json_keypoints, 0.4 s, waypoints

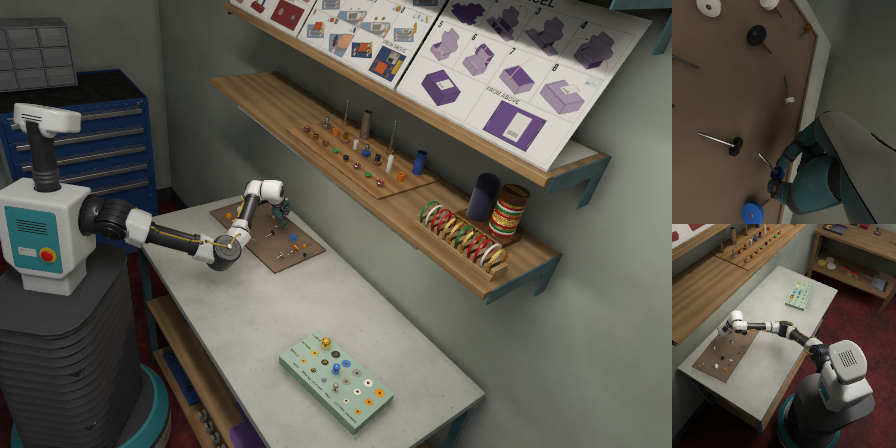R 496 -627 55, -2 -47 -88, 91 35 -20, 4, tips 15 34 125, 15 61 125, 7 44 69, -10 41 62, -22 39 56. Base. Camera -1100 -808 1189, 82 -1 -57, 8 -99 13
{"arm": {"points": [497.8, -571.6, 160.7, 485.1, -631.6, 56.9, 506.7, -623.3, 52.1], "thumb": [15.3, 33.5, 124.7], "index": [15.5, 60.6, 125.4], "middle": [6.5, 43.7, 69.5], "ring": [-9.8, 41.1, 61.9], "little": [-21.6, 39.5, 56.1]}, "base": [0.0, 0.0, 0.000]}

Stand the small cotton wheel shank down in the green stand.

{"arm": {"points": [483.8, -568.9, 156.8, 442.4, -624.2, 58.1, 461.7, -625.6, 52.9], "thumb": [15.9, 38.0, 123.7], "index": [16.4, 56.0, 124.6], "middle": [6.4, 43.5, 69.8], "ring": [-9.9, 41.2, 61.7], "little": [-21.4, 39.4, 56.0]}}
